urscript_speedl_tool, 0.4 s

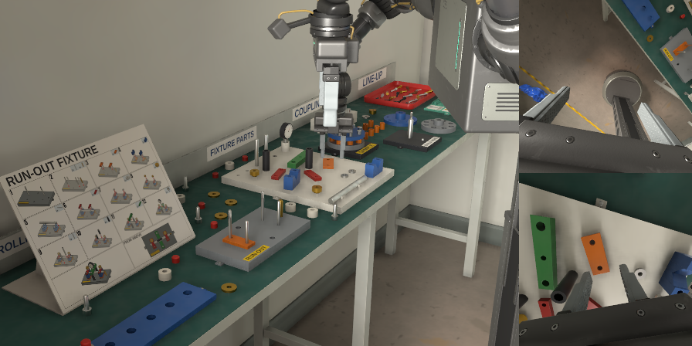R 214 737 2024, 0 100 0, 100 0 -10, 45. L 111 338 1150, 0 100 0, 2 0 100, 110. Base. Camera 781, 0 37 93, 100 0 0

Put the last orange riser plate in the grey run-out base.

speedl(in_tool([0.048, -0.023, -0.040, 0.00, 0.00, -0.02]), a=5) # right
rq_move(143) # right
speedl(in_tool([0.000, 0.000, 0.000, 0.00, 0.00, 0.00]), a=5) # left
rq_move(0) # left
set_base([0.000, 0.000, 0.000])
